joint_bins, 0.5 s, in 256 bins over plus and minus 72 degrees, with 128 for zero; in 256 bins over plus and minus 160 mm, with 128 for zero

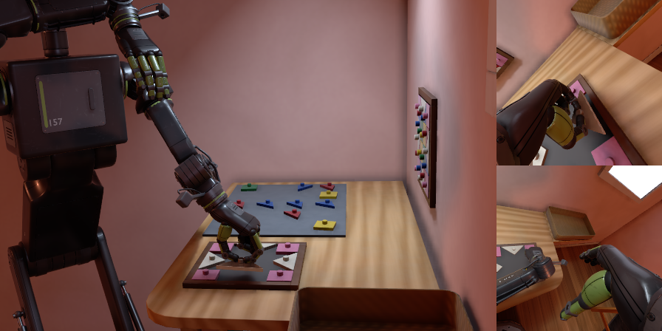R joints 118 6 -81 97 -99 99 -90, 420 74 1197, 0 0 -100, 100 0 0, 96, tips 15 -12 123, 21 106 124, 4 106 125, -13 107 122, -28 104 102. L joints 34 11 -32 84 -8 -94 64, 566 184 822, -1 1 -100, -77 -63 1, 3, tips 17 -33 106, 19 -57 108, 7 -45 63, -10 -43 56, -22 -42 51. Torso joints 440. Base. Camera 1556 -438 1311, -81 54 -23, 56 83 -6

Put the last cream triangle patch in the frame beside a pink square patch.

128 128 128 128 128 128 128 255 128 128 128 128 128 128 128 128 128 128 128 128 128 128 128 127 128 127 125 128 131 129 0 128 128 128 128 128 128 128 128 128 128 128 128 128 128 128 128 128 128 128
